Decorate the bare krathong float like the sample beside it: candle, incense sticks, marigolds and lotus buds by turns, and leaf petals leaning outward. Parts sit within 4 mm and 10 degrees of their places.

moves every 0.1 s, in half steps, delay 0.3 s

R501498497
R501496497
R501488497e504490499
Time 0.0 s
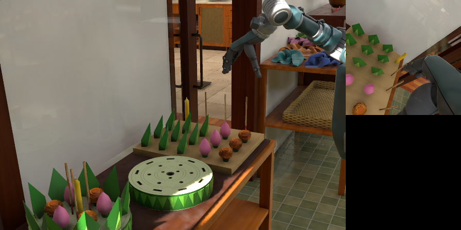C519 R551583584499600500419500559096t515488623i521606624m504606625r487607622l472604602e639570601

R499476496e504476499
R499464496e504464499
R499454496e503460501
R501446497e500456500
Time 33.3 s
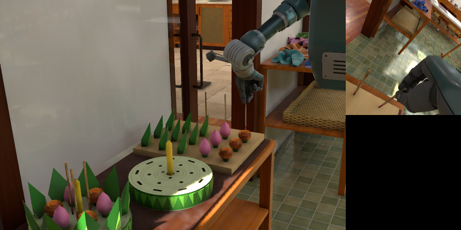C519 R556609596500599514550488586000t516542623i516559626m504552624r490540566l479539559e610524593

R491400491500498500500
R462410468500492500500
R428432444500488500500e431466501
R401460426500484500500e394468497
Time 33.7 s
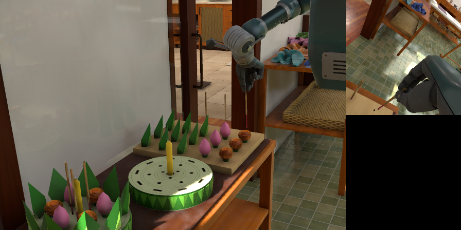C519 R554591595499599513549489586000t516542623i516559626m504552624r490540566l479539559e615520593

R393480419499482498500e374474484
R396494416499482498500e370470473
R402494415500482500500e377468463
R406494410501482502500e379462448
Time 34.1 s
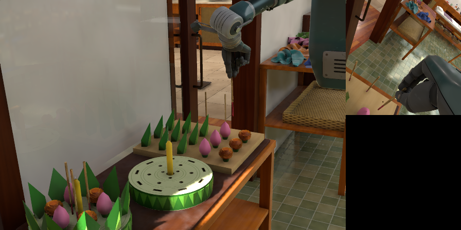C519 R534584580499599513538489592000t516542623i516559626m504552624r490540566l479539559e594513592

R408494405501482502500e388474444
R412494399500482500500e394472434
R419496395498482501500e401476426
R426494391498480501500e411488424
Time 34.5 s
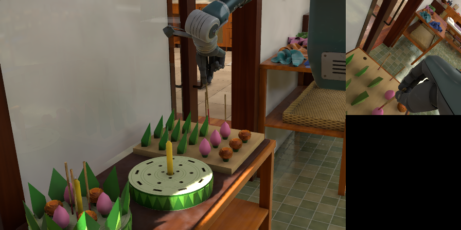C519 R516583563497599514528488595000t516542623i516559626m504552624r490540566l479539559e568506581

R432494386498480501500e419486417
R437494382500480500500e423482408
R441496382501480502500e430492408
R445508389499482503500
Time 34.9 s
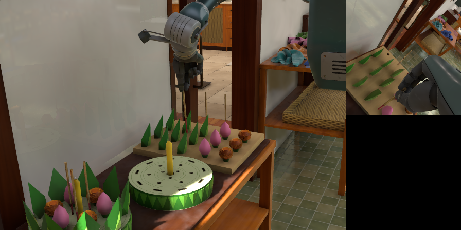C519 R500582540495599512514489598000t516542623i516559626m504552624r490540566l479539559e548502565

R456522406498486501500
R474536444500490500500
R492542479
R502530499
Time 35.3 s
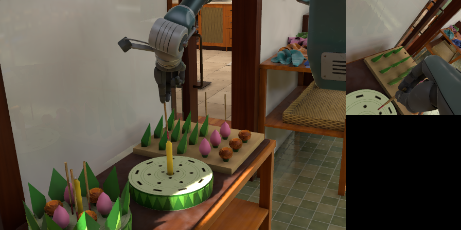C519 R488584517494599511502489599000t516542623i516559626m504552624r490540566l479539559e535503546

hold
hold
hold
hold
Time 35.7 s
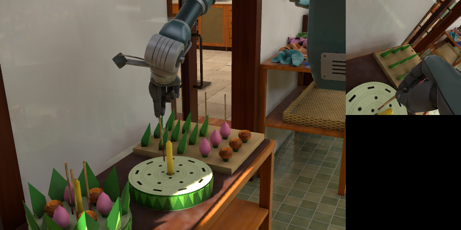C519 R487590515493599512500488599000t516542623i516559626m504552624r490540566l479539559e532507544

hold
R502500499
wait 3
R504514498500500504500
R506528499501500511500
R506534499
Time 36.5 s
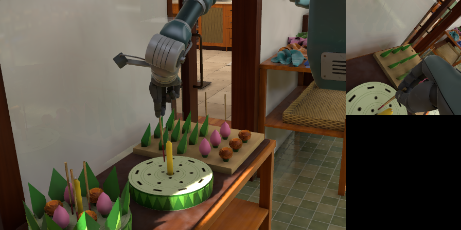C519 R487590515493599511499489599000t516542623i516559626m504552624r490540566l479539559e532507544

R504528498
R501524497
R501518497e497526504
R501510497
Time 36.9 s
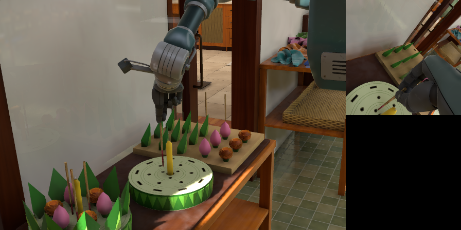C519 R487596515488599512500488599000t516542623i516559626m504552624r490540566l479539559e532511544

R502504499
hold
hold
R501508497
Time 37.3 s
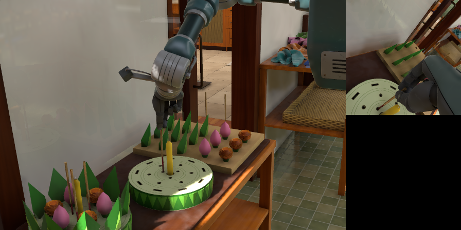C519 R487599515488599512500488599000t516542623i516559626m504552624r490540566l479539559e531514544

R501516497
R501520497e498524501
R501518497e499528503
hold
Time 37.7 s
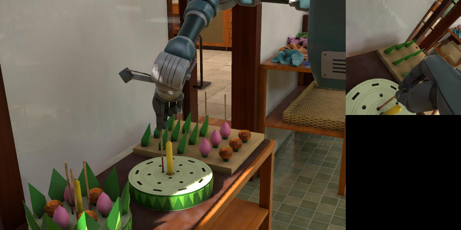C519 R487601515488599512500488599000t516542623i516559626m504552624r490540566l479539559e531515544

R502502499
hold
hold
Rt500497500i500499500
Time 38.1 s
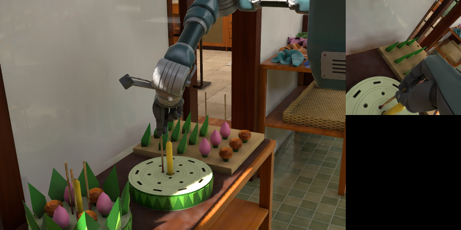C519 R487603515488599512500488599000t516542623i516559626m504552624r490540566l479539559e531519545

Rt501498500i500499500m500499499
Rt502498500i500500499
Rt501497500i500501500
Rt499496500i500501500
Rt498495501
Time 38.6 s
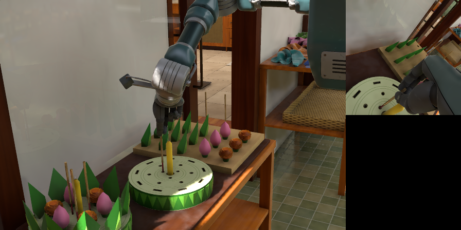C519 R487603515488599512500488599000t517540623i516558625m504552623r490540566l479539559e531519545

Rt498494501
Rt498494501
hold
Rt499497500
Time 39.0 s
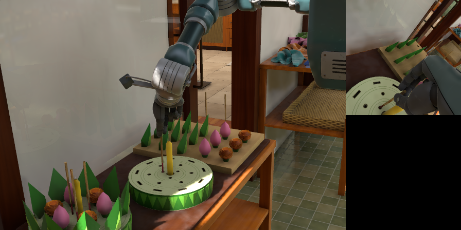C519 R487603515488599512500488599005t516535624i516559625m504552623r490540566l479539559e531519545

hold
hold
hold
hold
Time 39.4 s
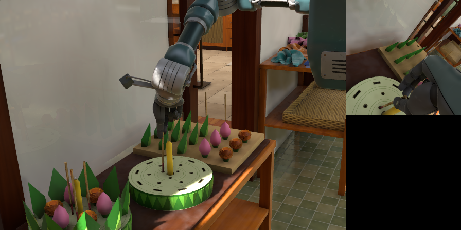C519 R487603515488599512500488599010t515530624i516559625m504552623r490540566l479539559e531519545

hold
hold
hold
hold
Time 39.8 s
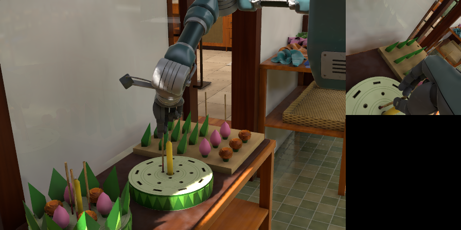C519 R487603515488599512500488599010t514530624i516559625m504552623r490540566l479539559e531519545

hold
hold
hold
hold
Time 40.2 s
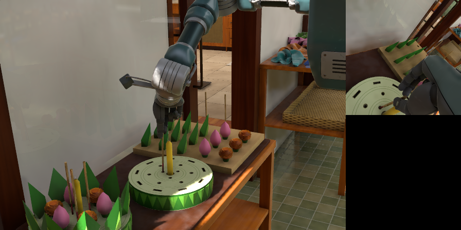C519 R487603515488599512500488599010t514530624i516559625m504552623r490540566l479539559e531519545

hold
hold
hold
R501468497
R505438502
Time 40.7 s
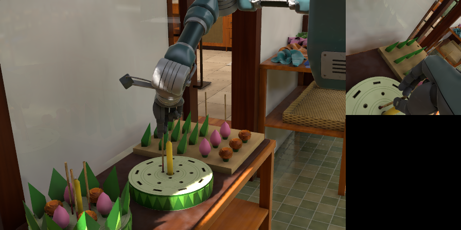C519 R487603515488599512500488599010t514530624i516559625m504552623r490540566l479539559e531519545

R520430528500494500500
R540444558500486500500
R557468588500480500500
R568492602499476498500
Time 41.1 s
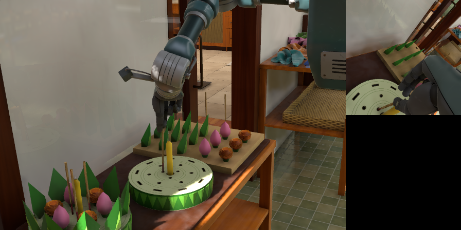C519 R488595516488599512500488599010t514530624i516559625m504552623r490540566l479539559e534512549

R571504608501474497500
R571506608501476497500
R570506606501476497500e630506596
R570506606499476498500e658538598
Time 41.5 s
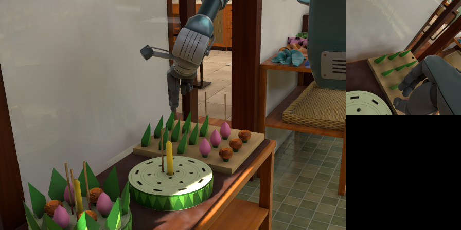C519 R500590536487599509484489598010t514530624i516559625m504552623r490540566l479539559e551504569

R571506608500474500500e681558587
R572506609502476499500e693560565
R573506607502476499500e701568537
R571506608502476499500e699556511
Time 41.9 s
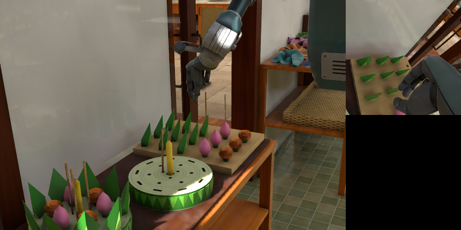C519 R514591559487599507466489594010t514530624i516559625m504552623r490540566l479539559e583509588

R572506609502476499500e687548486
R570504610502474499500
R569506608502474499500
R568506607502476499500
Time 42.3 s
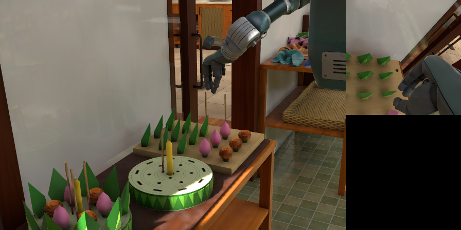C519 R529593583487599505450489586010t514530624i516559625m504552623r490540566l479539559e624521592

R565514600502478499500
R556526586503480501500
R534538550503488501500
R512542516
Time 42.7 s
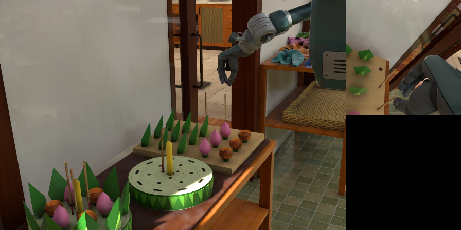C519 R544594606487599503435489575010t514530624i516559625m504552623r490540566l479539559e648526583

R500528496500498500500
hold
hold
hold
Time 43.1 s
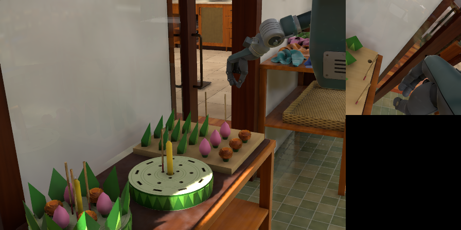C519 R550602616487599503430489570010t514530624i516559625m504552623r490540566l479539559e650526582

R488512486
R476526474
R470530466
R470526466
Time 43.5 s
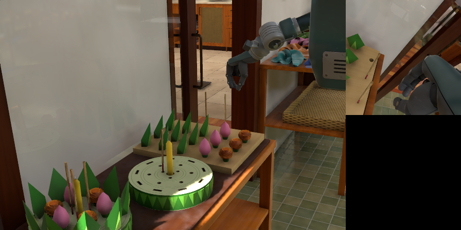C519 R550603615487599503430489570010t514530624i516559625m504552623r490540566l479539559e649526583

R472516465502500499500
R475504468
R487500473
R497498481
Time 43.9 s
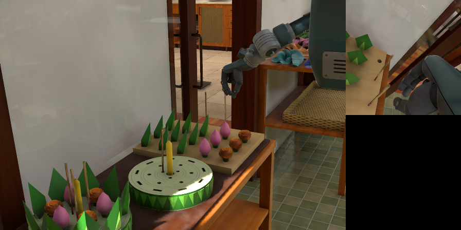C519 R543609609487599503429489570010t514530624i516559625m504552623r490540566l479539559e641526587

hold
R502498495
hold
hold
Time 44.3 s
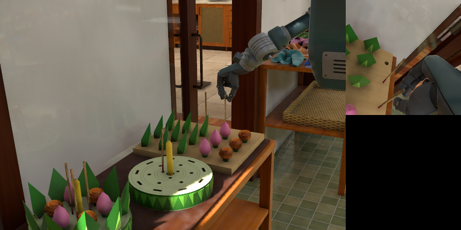C519 R541609604487599503429489570010t514530624i516559625m504552623r490540566l479539559e639526587

hold
hold
R498500492
R498500487
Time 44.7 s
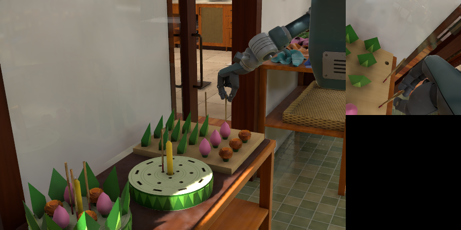C519 R541609604487599503429489570010t514530624i516559625m504552623r490540566l479539559e639526587

R499500489
hold
hold
Rt500501501
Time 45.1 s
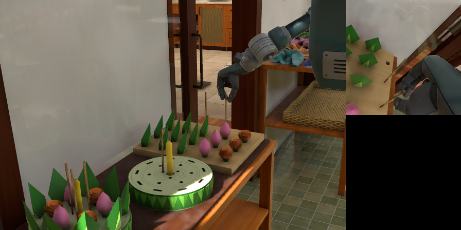C519 R540609603487599503429489570010t514530624i516559625m504552623r490540566l479539559e638526588

Rt500503500
Rt500504499
Rt501506499
hold
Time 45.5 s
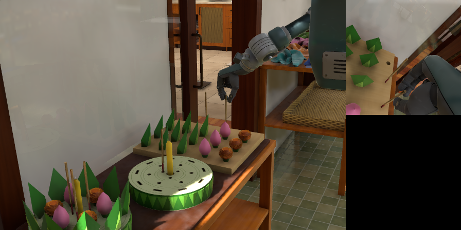C519 R540610603487599503429489570010t514530625i516559625m504552623r490540566l479539559e638526588

Rt500504500
Rt501504499
Rt501505499
Rt501505499
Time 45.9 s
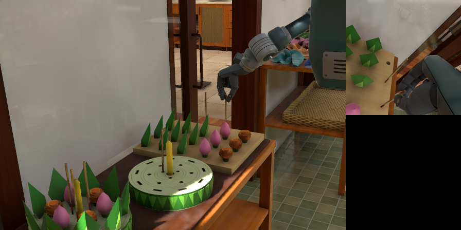C519 R540610603487599503429489570004t515536624i516559625m504552623r490540566l479539559e638526588

hold
Rt500504499
Rt500505499
hold
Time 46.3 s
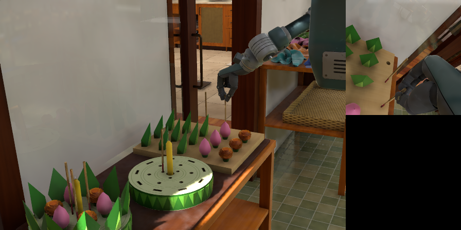C519 R540610603487599503429489570000t516541623i516559625m504552623r490540566l479539559e638526588

R503498501t500503499i500499500m500500501
R504498504
R504498504
R505498502t500501500
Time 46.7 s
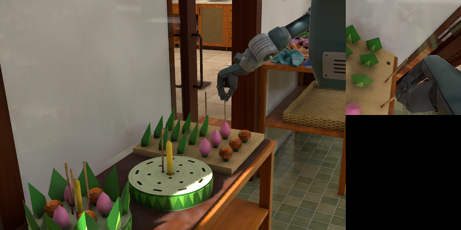C519 R540610603487599503429489570000t516544623i516560626m504552623r490540566l479539559e639526588

R504498500
R502494499
R502474499
R500452496
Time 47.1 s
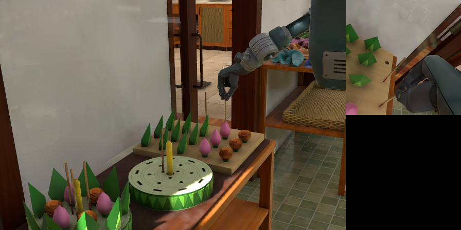C519 R541609605487599503429489570000t516543623i516560626m504552624r490540566l479539559e640526587

R494430483500496500500
R485418465500490500500
R470420439500480500500
R457430414500470500500
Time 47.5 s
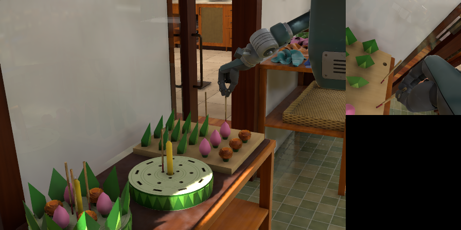C519 R541601604487599503429489569000t516543623i516560626m504552624r490540566l479539559e643525586

R450438400500466500500
R451438397500466500500
R451438397500466500500
R452440399498466501500
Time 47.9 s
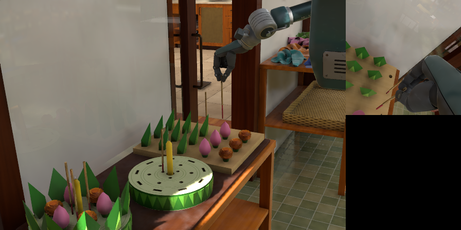C519 R535587590487599501419489557000t516543623i516560626m504552624r490540566l479539559e641524587

R452438399498466501500e443470515
R452438399500466500500
R450436400500468500500
R451440397500468500500
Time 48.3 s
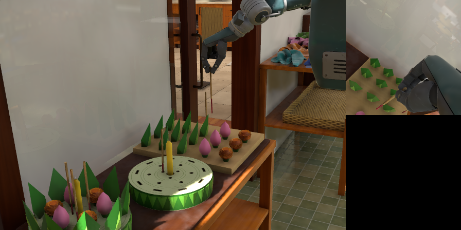C519 R524574569487599497407489535000t516543623i516560626m504552624r490540566l479539559e630520590

R451440397500466500500
R451442397498466501500
R450448395498464501500e410456489
R449456393498464501500e406456482
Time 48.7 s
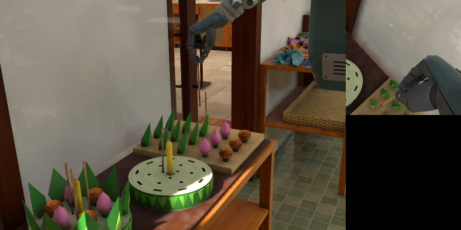C519 R514561548488599495401489512000t516543623i516560626m504552624r490540566l479539559e612511592

R446470391500464500500
R448492390500464500500
R456534406498470501500
R467574429498478501500
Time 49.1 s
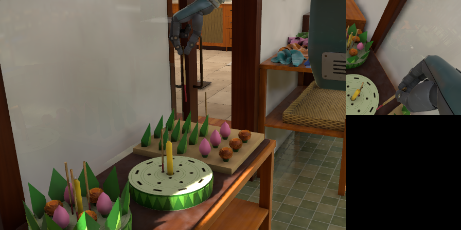C519 R503551526490599492402489486000t516543623i516560626m504552624r490540566l479539559e591501589

R486606462498488501500e452552493
R497620486e475564503
R504620498501500502500e485572505
R504612498e488574504
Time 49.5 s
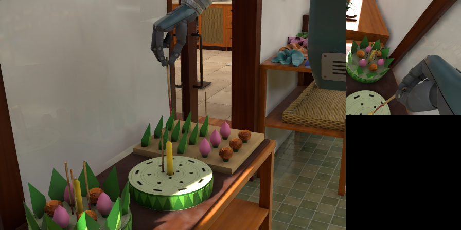C519 R494560508493599490406489466000t516543623i516560626m504552624r490540566l479539559e574507584

R503586496e491558500
R503558496500500500500
R501526497
R501510497
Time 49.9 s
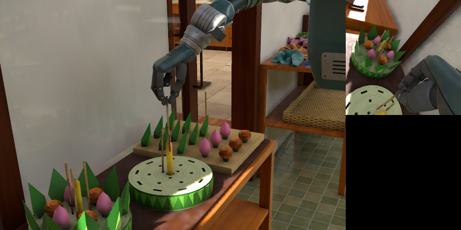C519 R494585508492599489407489466000t516543623i516560626m504552624r490540566l479539559e571521585

hold
hold
R502514499498500501500
R500530500496500502500
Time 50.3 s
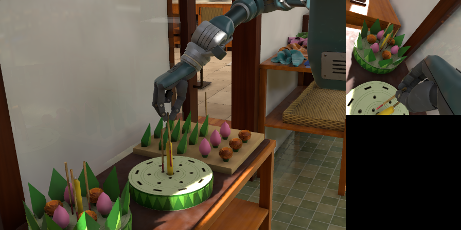C519 R494590508492599489407489466000t516543623i516560626m504552624r490540566l479539559e571523585

R501536502496500502500
R502530499
R503522496
R500516496
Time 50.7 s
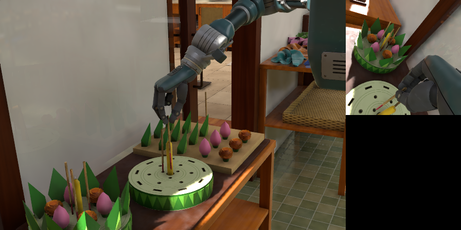C519 R494594508491599487407488466000t516543623i516560626m504552624r490540566l479539559e572527585

R501510497
R501504497
hold
hold
